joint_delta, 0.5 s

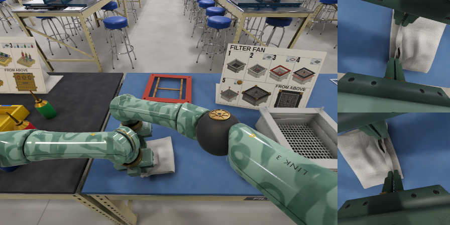R joints 79 -21 -98 40 110 -103 -88, 471 104 26, -4 -15 -99, -8 99 -15, 4. L joints 70 36 -93 121 81 -92 120, 373 93 26, 13 -13 -98, 7 -99 14, 2. Torso joints 335. Base. Head 0 46. Camera 148 0 552, 69 0 -72, 0 -100 0

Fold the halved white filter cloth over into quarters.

R500498500496500500498518 L499501500501498501500520 B500500500
